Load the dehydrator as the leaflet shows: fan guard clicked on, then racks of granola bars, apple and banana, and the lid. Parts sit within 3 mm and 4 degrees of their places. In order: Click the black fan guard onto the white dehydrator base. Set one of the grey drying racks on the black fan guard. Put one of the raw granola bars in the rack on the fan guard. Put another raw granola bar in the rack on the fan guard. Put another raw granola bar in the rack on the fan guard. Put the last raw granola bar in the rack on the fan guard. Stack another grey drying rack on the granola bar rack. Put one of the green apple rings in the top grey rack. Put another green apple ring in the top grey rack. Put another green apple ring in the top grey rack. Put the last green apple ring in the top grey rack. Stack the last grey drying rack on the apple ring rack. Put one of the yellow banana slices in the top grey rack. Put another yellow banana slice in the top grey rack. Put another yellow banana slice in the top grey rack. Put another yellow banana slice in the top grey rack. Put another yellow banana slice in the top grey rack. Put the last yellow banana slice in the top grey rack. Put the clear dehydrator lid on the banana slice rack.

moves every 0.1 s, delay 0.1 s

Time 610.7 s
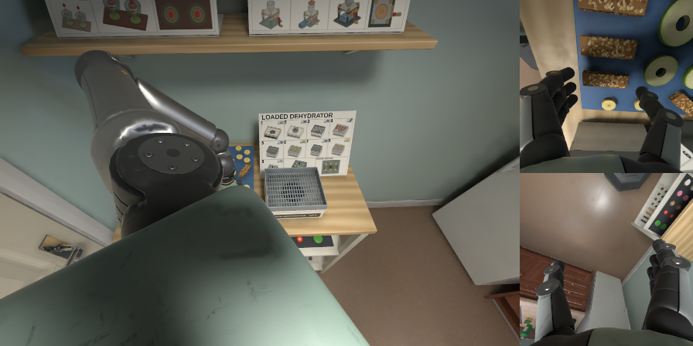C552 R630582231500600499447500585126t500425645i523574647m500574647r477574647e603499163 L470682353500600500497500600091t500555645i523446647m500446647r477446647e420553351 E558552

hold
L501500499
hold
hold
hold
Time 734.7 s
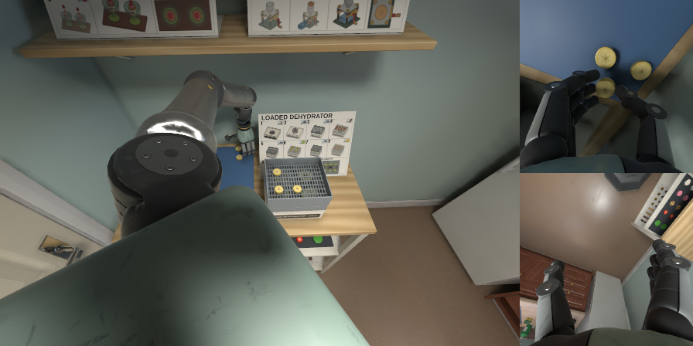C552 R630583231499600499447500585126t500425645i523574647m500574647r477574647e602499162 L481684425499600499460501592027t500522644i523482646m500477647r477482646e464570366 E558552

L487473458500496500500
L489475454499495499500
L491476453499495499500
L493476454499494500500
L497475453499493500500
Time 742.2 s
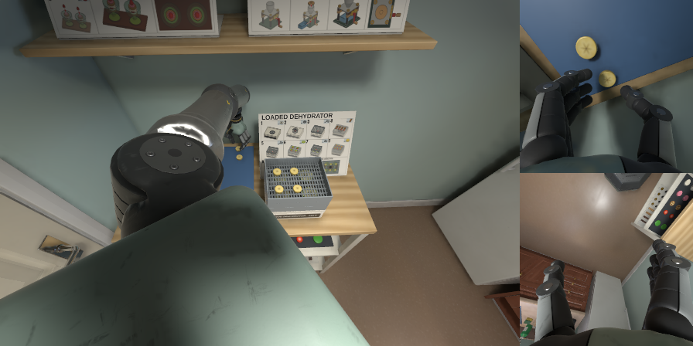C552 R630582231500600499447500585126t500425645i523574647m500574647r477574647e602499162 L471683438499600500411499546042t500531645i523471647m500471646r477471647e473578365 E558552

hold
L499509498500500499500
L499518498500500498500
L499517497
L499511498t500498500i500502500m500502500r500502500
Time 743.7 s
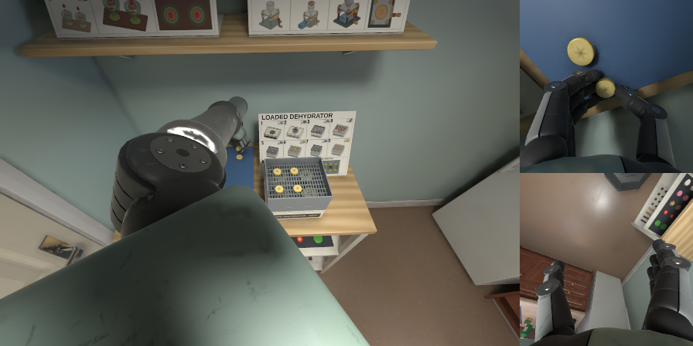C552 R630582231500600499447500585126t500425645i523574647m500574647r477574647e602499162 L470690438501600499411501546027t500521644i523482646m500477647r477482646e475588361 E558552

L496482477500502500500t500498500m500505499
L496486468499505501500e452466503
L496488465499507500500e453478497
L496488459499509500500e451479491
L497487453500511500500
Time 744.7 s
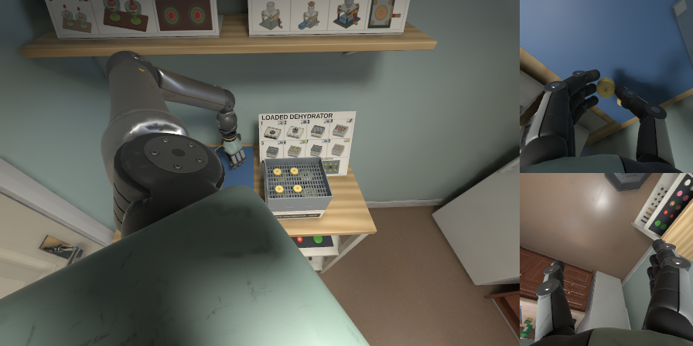C552 R630583231499600499447500585126t500425645i523574647m500574647r477574647e603499162 L469674397499600500430500572026t500522645i523482646m500478647r477481646e430556358 E558552

L512473457500514499500
L516470459500515499500
L519469462499515500500
L523468466499515501500
L527468470499516501500
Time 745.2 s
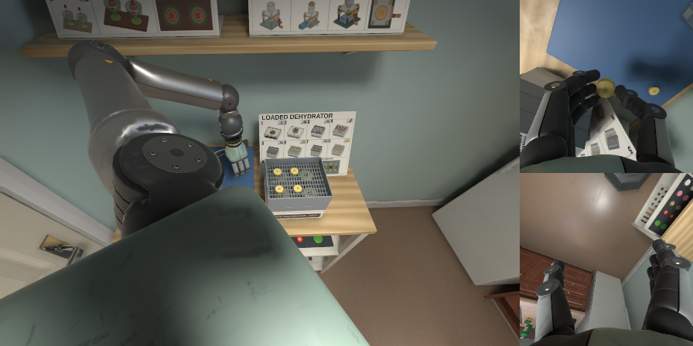C552 R630583231500600499447500585126t500425645i523574647m500574647r477574647e603499163 L477660377500600500451500587026t500522645i523482646m500478647r477481646e420549351 E558552

L534470474499517500500
L538472477499517500500
L542476482500517500500
L546482488500516500500
L547489493499515500500
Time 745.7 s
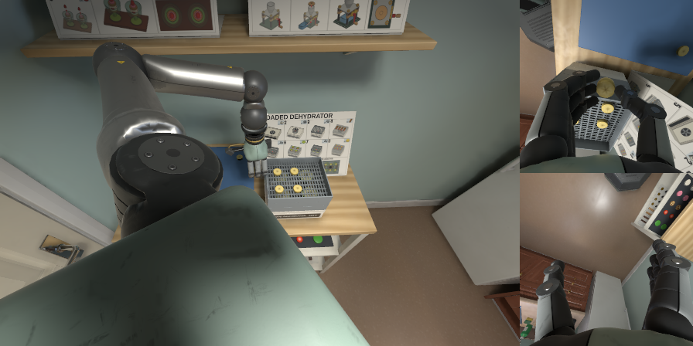C552 R630583231500600499447500585126t500425645i523574647m500574647r477574647e603499163 L498644364500600500484500599026t500522645i523482646m500478647r477481646e427552356 E558552

Re500500501 L546494497500514500500e547507521
L546497501500514501500e548499518
L552497506501515500500e555497517
L553500508501514500500e557495514
Re501501502 L549504509500512500500e553490508
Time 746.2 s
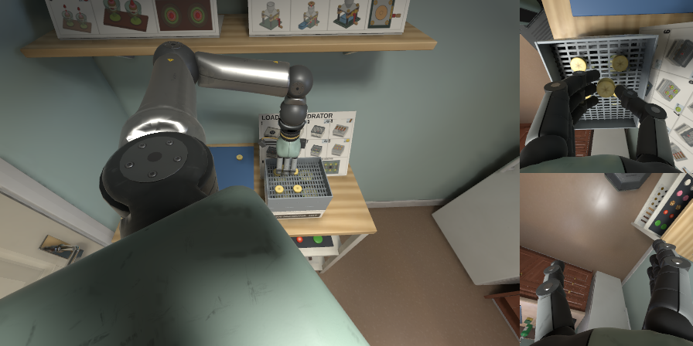C552 R630583231500600499447500585126t500425645i523574647m500574647r477574647e602499162 L524642366499600500511500599026t500522645i523482646m500478647r477481646e452555367 E558552

Re501501503 L549506512500512499500e554485505
L545510513501511499500e551483501
L536515512501508499500e545490498
L525520509501504500500
L513522504501502500500
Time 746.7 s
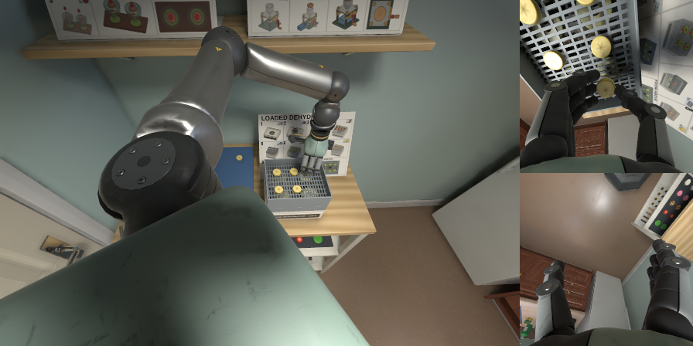C552 R630583231500600499447500585126t500425645i523574647m500574647r477574647e602499162 L548649373499600500529501596026t500522645i523482646m500478647r477481646e479548369 E558552

L504519501
L499512500
hold
hold
L499499498
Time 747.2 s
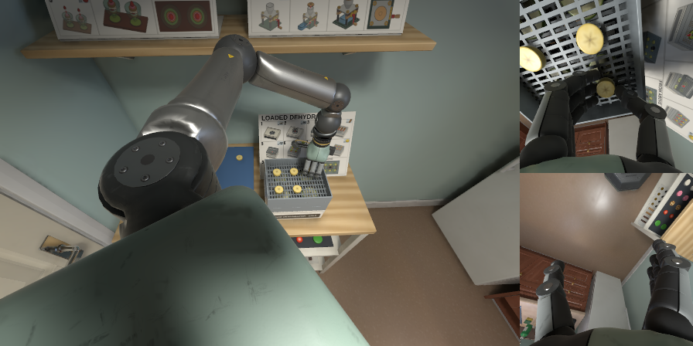C552 R630583231500600499447500585126t500425645i523574647m500574647r477574647e602499162 L550656374499600500530500595026t500521645i523482646m500478647r477481646e485552368 E558552

hold
L499500499t500499500m500502499
L498501500499500499500t500501500m500499500
L498502500i500499500r500499500
Lt500501500m500499500
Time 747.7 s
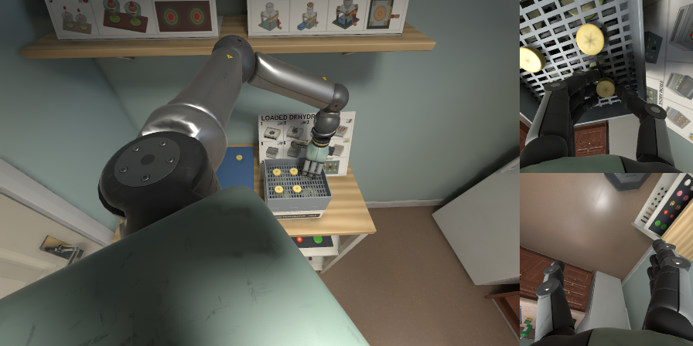C552 R630583231500600499447500585126t500425645i523574647m500574647r477574647e602499162 L550657374500600500530500595027t500522645i523482646m500477647r477481646e484552368 E558552

L499499499t500501500i500498500m500499500r500498500
Lt500502500i500497500m500498500r500497500
Lt500506500i500493500m500494500r500494500
Lt500507500m500493500
Li500495501m500494500r500496501
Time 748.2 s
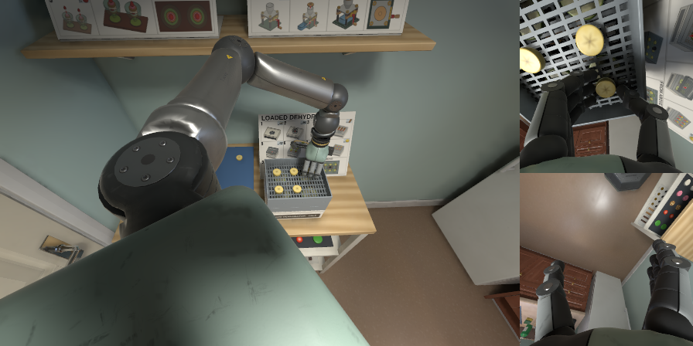C552 R630583231500600499447500585126t500425645i523574647m500574647r477574647e602499162 L550657374500600500530500595032t500525645i523478646m500475647r477478646e484553368 E558552

Lt500503500m500496500r500497501
L499491499i500498500
L499478498i500498500m500499500
L488471493500502500500t500501500i500497500m500501500r500498500
L469474485500506500500i500498500
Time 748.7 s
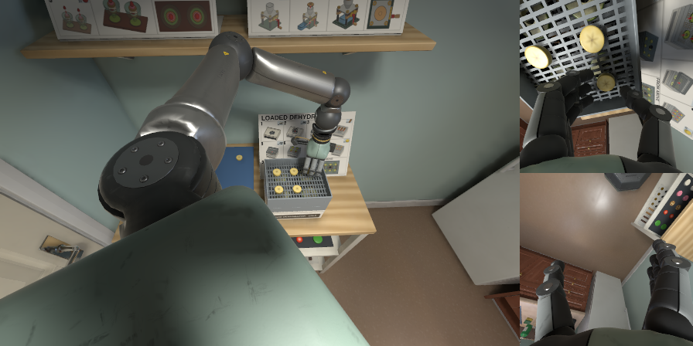C552 R630583231500600499447500585126t500425645i523574647m500574647r477574647e602499162 L549651373500600500531500595043t500530645i523473646m500469647r477473647e483551368 E558552

L456482481500510500500
L450489481500513500500m500501500
L448495483500515501500
L447498485500516501500
L447500489500517501500
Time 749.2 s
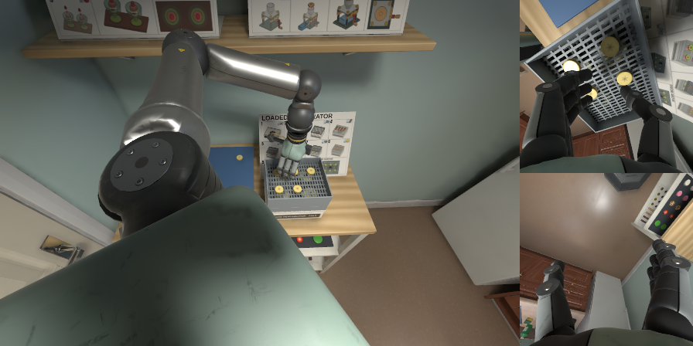C552 R630583231500600499447500585126t500425645i523574647m500574647r477574647e603499162 L525644364500600500552500586042t500530645i523471647m500471647r477471647e459549368 E558552

L447502494500519500500
L446504500500520500500
L447507507500521501500e452512477
L451513515500522501500e461512477
L457521522500522501500
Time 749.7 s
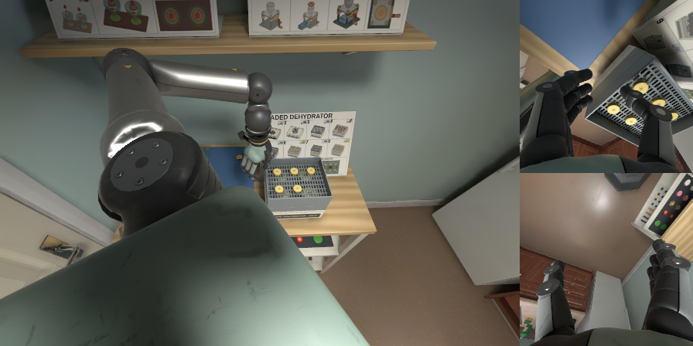C552 R630582231500600499447500585126t500425645i523574647m500574647r477574647e603499163 L496646365500600500580500560042t500530645i523471647m500471647r477471647e430554358 E558552

L465526528500520500500
L470530532500519500500
L477530535501518500500
L481530538501517501500
L485528540501516500500
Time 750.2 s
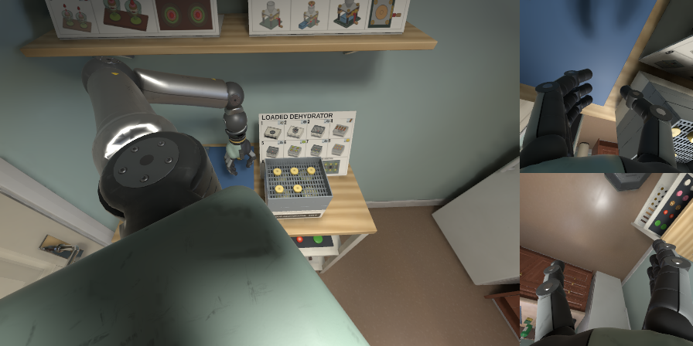C552 R630582231500600499447500585126t500425645i523574647m500574647r477574647e603499163 L479662382500600499596501528042t500530645i523471647m500471647r477471647e421556352 E558552

L487526542501516500500
L489524545501515500500
L493522546501514500500
L496519544501513500500
L498516542501512500500
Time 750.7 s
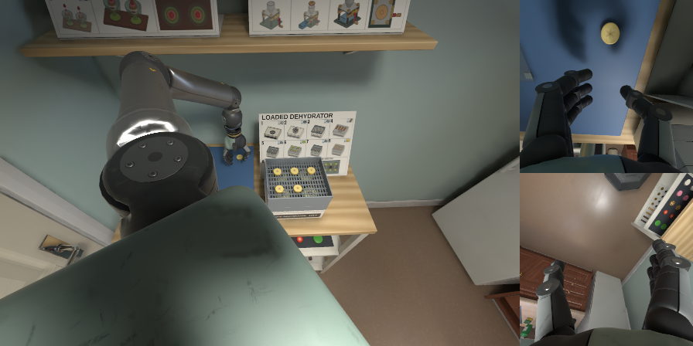C552 R630582231500600499447500585126t500425645i523574647m500574647r477574647e603499162 L473676407499600499600501499042t500530645i523471647m500471647r477471647e435557360 E558552

L499512535501509500500
L499510526501506500500
L500506515
L500502505
L499499499501500500500
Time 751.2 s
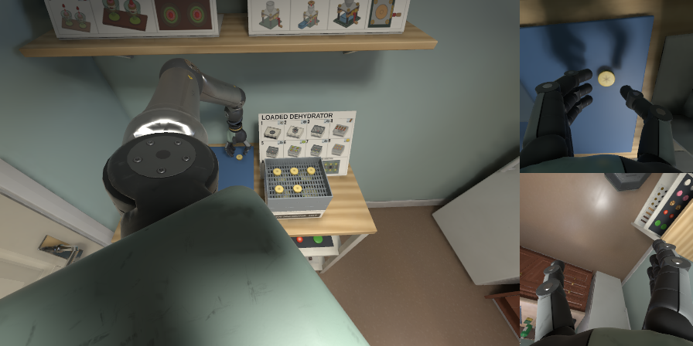C552 R630582231500600499447500585126t500425645i523574647m500574647r477574647e602499162 L472683421499600499599500487042t500530645i523471647m500471647r477471647e453563366 E558552

hold
hold
L500505499
L500516500
L500519499501500501500
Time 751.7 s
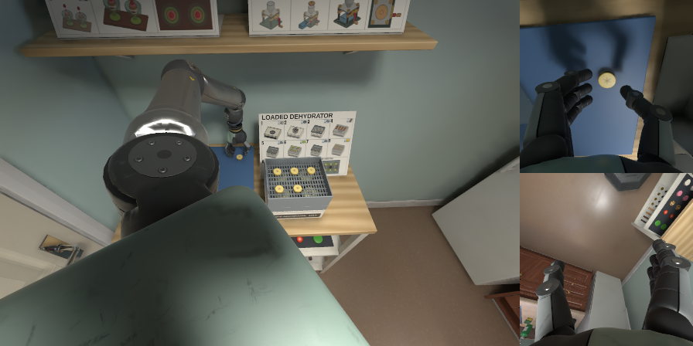C552 R630582231500600499447500585126t500425645i523574647m500574647r477574647e603499162 L473684422500600499599500487042t500530645i523471647m500471647r477471647e454564366 E558552

L499514499t500499500r500501500
L500507499t500496500i500504500m500504500r500504500
L499502498t500493500i500507500m500507500r500508500
Lt500490500i500510500m500510500r500510500
L499499499500500500500t500495500i500505500m500505500r500505500
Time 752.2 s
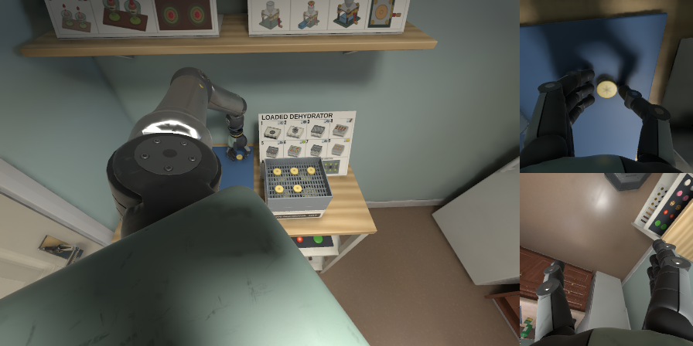C552 R630582231500600499447500585126t500425645i523574647m500574647r477574647e602499162 L472691422499600500599501487034t500527645i523476647m500475647r477476647e457568366 E558552

Lt500495500i500505500m500505500r500505500
Lt500498499i500501500m500502499r500501499
Lt500494498i500501499m500503499r500502499
L499495493t500495498
L499486483500501500500i500501500m500504499r500501500
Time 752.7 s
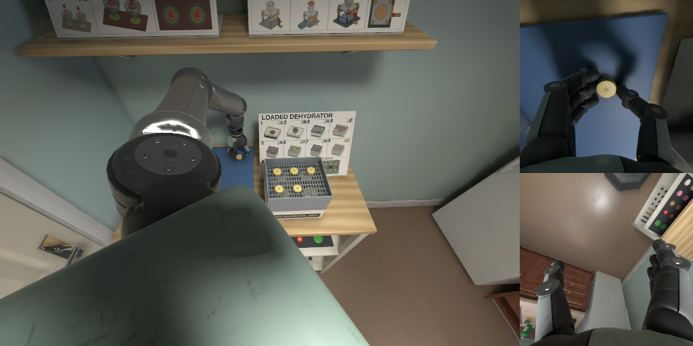C552 R630582231500600499447500585126t500425645i523574647m500574647r477574647e602499162 L472691422499600500599501487028t500523645i523481646m500478647r477482646e457568366 E558552

L500478471500503500500t500497499
L501475460500505500500
L503473454500506500500t500498500
L505472454500507500500
L508471456499507500500
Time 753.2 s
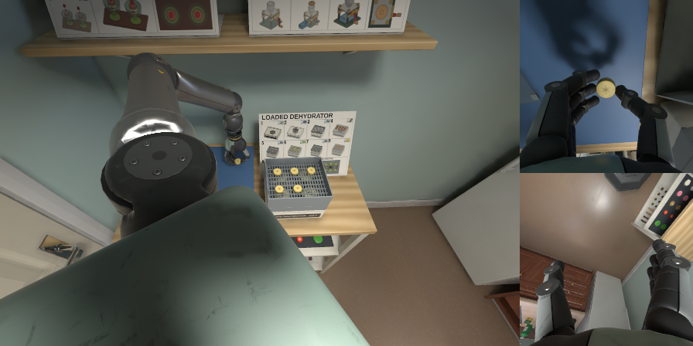C552 R630582231500600499447500585126t500425645i523574647m500574647r477574647e603499162 L474679403499600501598501479027t500522645i523482646m500478647r477483646e439559362 E558552

L510470458499506500500
L512469459499507500500
L514468459499507500500m500504499
L517467460499507500500
L519466462499508500500
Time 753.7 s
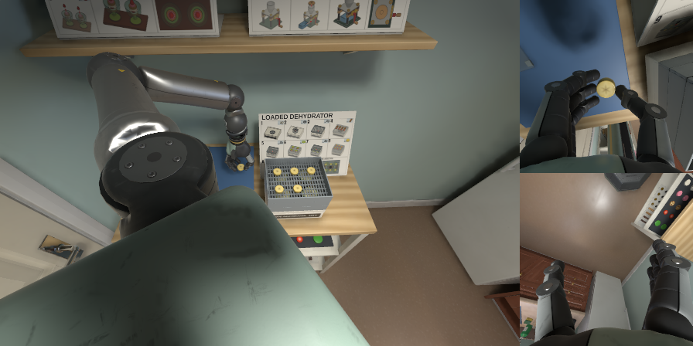C552 R630582231500600499447500585126t500425645i523574647m500574647r477574647e603499163 L480662381499600501594501466026t500522645i523482646m500478647r477483646e423555353 E558552

L523467464499508500500
L528470465499508500500
L533475466499509500500
L537480468499509500500
L542486472499509500500
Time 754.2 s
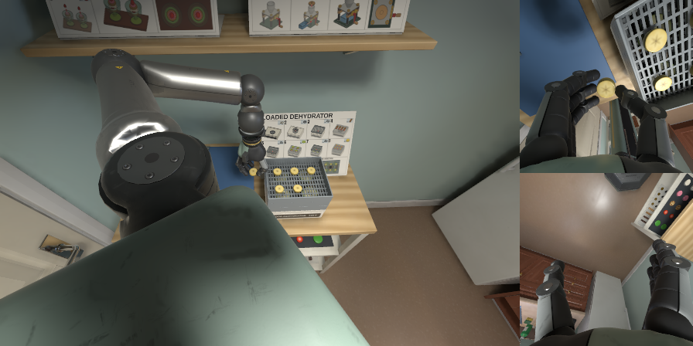C552 R630582231500600499447500585126t500425645i523574647m500574647r477574647e603499163 L495646363499600501587501451026t500522645i523482646m500478647r477483646e426554355 E558552

L546492476499510500500
L549496480500509500500e554497522
L551497484500509500500e558494519
Re500499501 L551499489499509500500e559489514
L552502493499508499500e559485508
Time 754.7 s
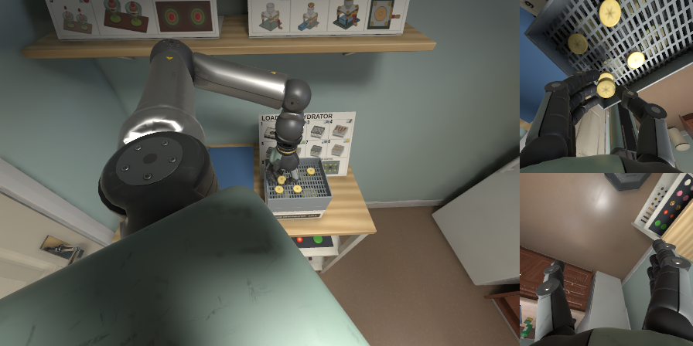C552 R630583231500600499447500585126t500425645i523574647m500574647r477574647e603499163 L522644352499600500577501436026t500522645i523482646m500478647r477483646e451553366 E558552

L550505497500507499500
L548508499501507500500
L541513500500506500500
L531519501500504499500
L519520502
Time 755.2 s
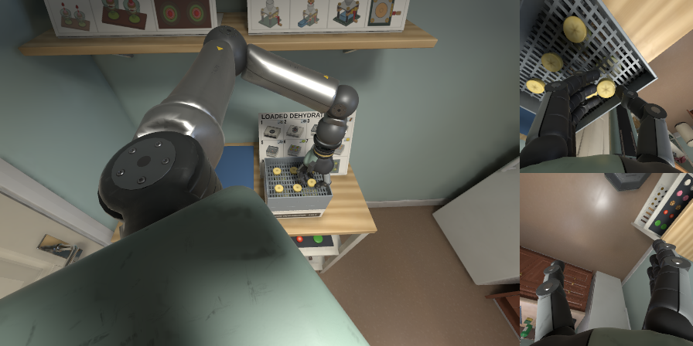C552 R630581231500600499447500585126t500425645i523574647m500574647r477574647e601498163 L547647352499600500569501427026t500522645i523482646m500478647r477483646e480548369 E558552

L507518501500501499500
L500512499
L498504499
hold
hold
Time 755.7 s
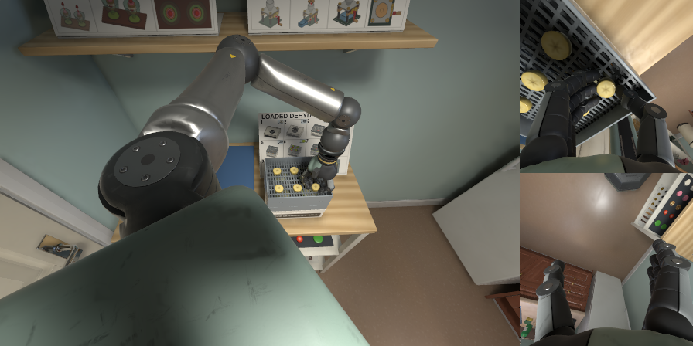C552 R630581231500600499447500585126t500425645i523574647m500574647r477574647e602498162 L551654353499600500568500426026t500522645i523482646m500478647r477483646e487552368 E558552

hold
hold
L499499500
hold
L498499500
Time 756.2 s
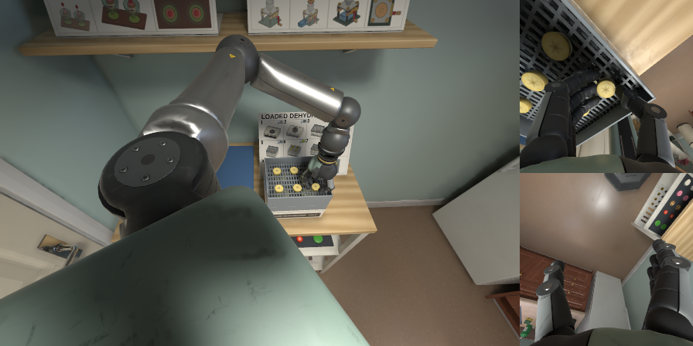C552 R630581231499600499447500585126t500425645i523574647m500574647r477574647e601498162 L551654353499600500568500426026t500522645i523482646m500478647r477483646e486552368 E558552

hold
hold
L500500499
L500501499501500500500t500499500m500502500
L500501499t500501500m500499500
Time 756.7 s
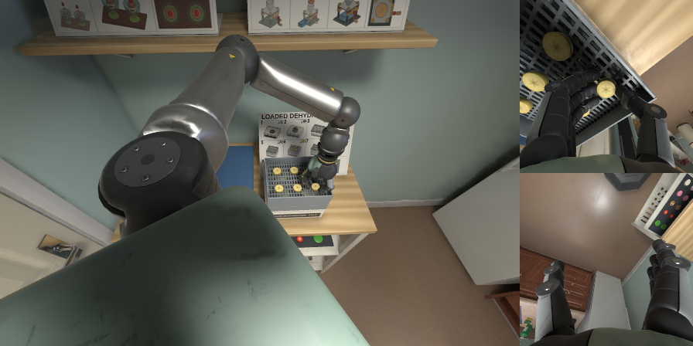C552 R630581231500600499447500585126t500425645i523574647m500574647r477574647e601498162 L551655353499600500568500426026t500522645i523482646m500478647r477483646e486552368 E558552

Li500499500r500499500
L499500499t500501500m500499500
Lt500501500i500498500m500499500r500498500
Lt500502500i500497500m500498500r500497500
Lt500506500i500494500m500494500r500493500
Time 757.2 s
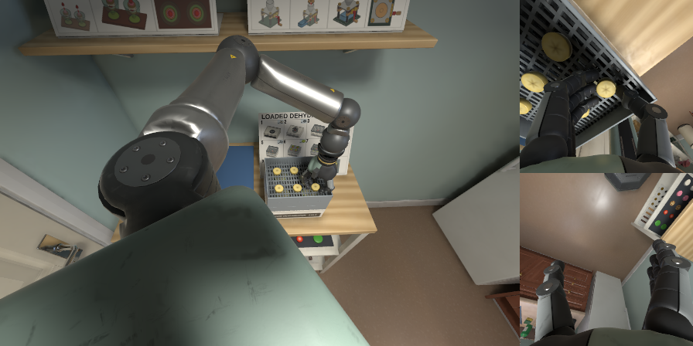C552 R630581231500600499447500585126t500425645i523574647m500574647r477574647e601498162 L551655353499600501568501426029t500523645i523480646m500477647r477481646e487552368 E558552

Lt500508500i500493500m500493500r500492500
Lt500508499m500493499
Lt500506499
Lt500502500m500498500
L499497499t500498500i500499500m500502500
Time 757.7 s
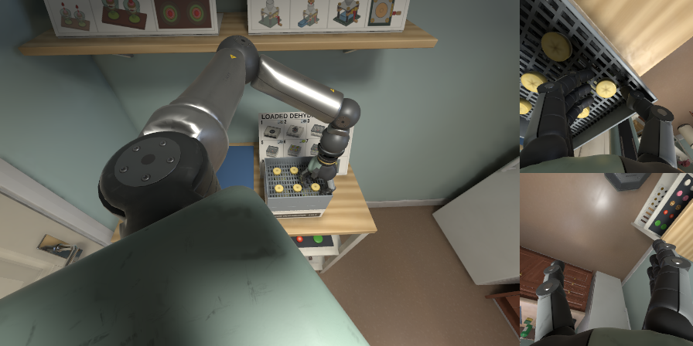C552 R630581231500600499447500585126t500425645i523574647m500574647r477574647e601498162 L551655353499600501568501426045t500532644i523473646m500469646r477473646e487552368 E558552

L496487500t500497501m500503501
L489476502500499500500t500500501i500497500m500501500r500497500
L473474506500496500500
L459479509500494500500m500499500
L450485512500493500500
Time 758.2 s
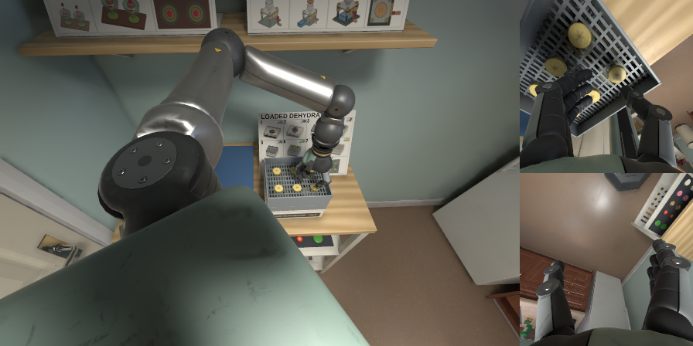C552 R629582231499600499447500585126t500425645i523574647m500574647r477574647e601498162 L542646355500600501570501429043t500531645i523471646m500471646r477471646e479549369 E558552

L449490514500492500500
L448494515500491500500
L449497515499492501500
L449499516500492501500
L450500516500492500500
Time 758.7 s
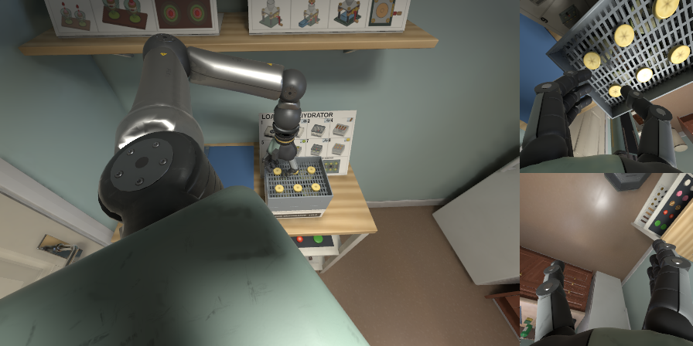C552 R630581231500600499447500585126t500425645i523574647m500574647r477574647e602498162 L515642363500600500580500440043t500531645i523470646m500470647r477470646e449551366 E558552

L449503517500492500500
L449505517500492501500
L450508517500492501500
L451511518500492500500
L453513519500492500500e472496480
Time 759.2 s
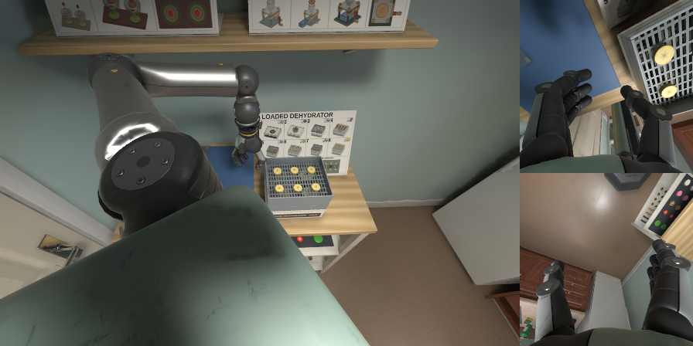C552 R630581231500600499447500585126t500425645i523574647m500574647r477574647e602498163 L488646373500600499589500454043t500531645i523470646m500470647r477470646e424555354 E558552

L453514519501492500500e478489483
Re500499502 L454514519501492500500e483488485
L454514520501492500500
L454515521501493500500
L455516521500493500500
